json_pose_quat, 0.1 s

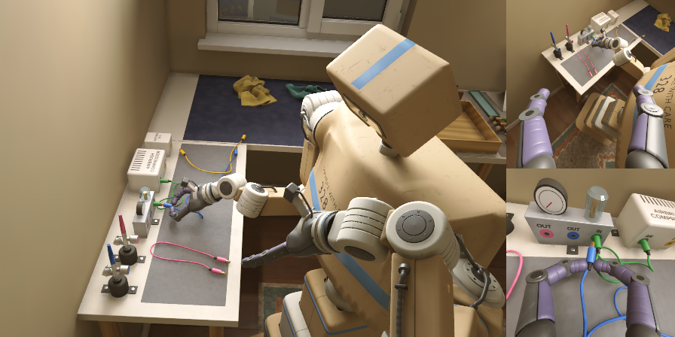R 427 -378 45, 71 -40 -58, -37 -91 18, 7, tips 0 -13 130, 0 11 132. L 269 89 388, 24 -66 -71, -85 -50 18, 126, tips 0 75 146, 0 -74 147. Base. Camera 471 553 945, -24 -74 -63, -96 26 6
{"right": {"position": [0.427, -0.378, 0.045], "rotation": [0.165, 0.879, -0.129, 0.428], "gripper": 0.007, "thumb": [0.000, -0.013, 0.130], "index": [0.000, 0.011, 0.132]}, "left": {"position": [0.269, 0.089, 0.388], "rotation": [0.255, 0.820, -0.428, 0.282], "gripper": 0.126, "thumb": [0.000, 0.075, 0.146], "index": [0.000, -0.074, 0.147]}, "base": [0.000, 0.000, 0.000]}

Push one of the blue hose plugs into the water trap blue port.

{"right": {"position": [0.447, -0.361, 0.036], "rotation": [0.151, 0.884, -0.094, 0.433], "gripper": 0.000, "thumb": [0.000, 0.007, 0.115], "index": [0.000, -0.020, 0.105]}}
